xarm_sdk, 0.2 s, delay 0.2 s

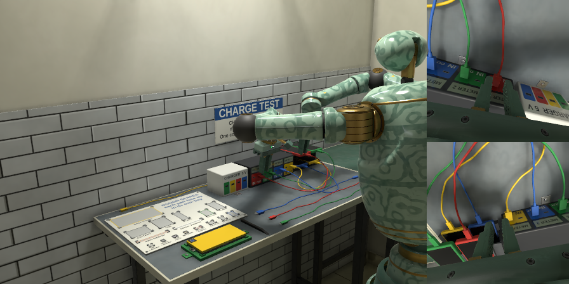R 536 31 116, 18 2 -98, -12 99 0, 16. L 523 241 79, 17 4 -98, -22 98 0, 20. Base. Camera -723 1162 604, 84 -47 -26, -49 -87 -3
right.set_servo_cartesian([536.3, 31.1, 115.7, -179.9, 10.5, -172.9])
right.set_gripper_position(121)
left.set_servo_cartesian([523.1, 240.8, 78.6, 179.9, 10.3, -167.2])
left.set_gripper_position(153)
base.move(0.0, 0.0, 0.0)

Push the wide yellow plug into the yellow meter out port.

right.set_servo_cartesian([537.3, 55.7, 77.1, -180.1, 8.4, -173.4])
right.set_gripper_position(102)
left.set_servo_cartesian([489.7, 231.0, 104.7, 179.9, 11.2, -149.9])
left.set_gripper_position(176)
base.move(0.2, -0.1, 0.0)
